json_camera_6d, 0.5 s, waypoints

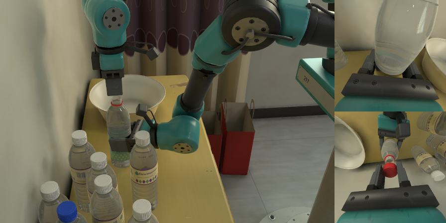R -134 -64 881, -1 83 56, 14 56 -82, 31. L -138 72 975, -97 4 24, 18 -55 82, 60. Camera 699, 0 -83 -56
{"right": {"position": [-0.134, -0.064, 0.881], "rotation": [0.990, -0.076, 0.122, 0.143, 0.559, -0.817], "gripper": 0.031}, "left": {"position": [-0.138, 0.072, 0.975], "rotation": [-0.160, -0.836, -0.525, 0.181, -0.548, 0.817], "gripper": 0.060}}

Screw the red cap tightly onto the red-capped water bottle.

{"right": {"position": [-0.134, -0.053, 0.890], "rotation": [0.990, -0.076, 0.121, 0.143, 0.560, -0.816], "gripper": 0.000}, "left": {"position": [-0.138, 0.071, 0.975], "rotation": [-0.168, -0.835, -0.524, 0.181, -0.549, 0.816], "gripper": 0.056}}
